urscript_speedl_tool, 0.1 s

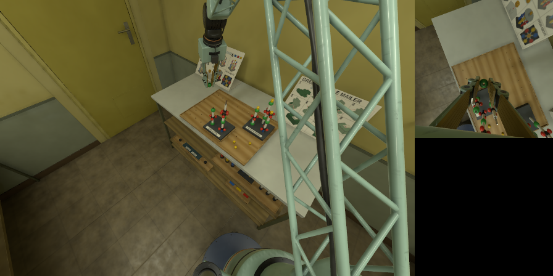R 12 519 806, -5 99 16, 96 0 27, 26. Base. Camera 784, 0 80 60, 100 0 0

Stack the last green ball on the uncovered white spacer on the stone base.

speedl(in_tool([-0.199, 0.106, -0.036, 0.00, 0.00, 0.00]), a=5)
rq_move(224)
set_base([0.000, 0.000, 0.00])
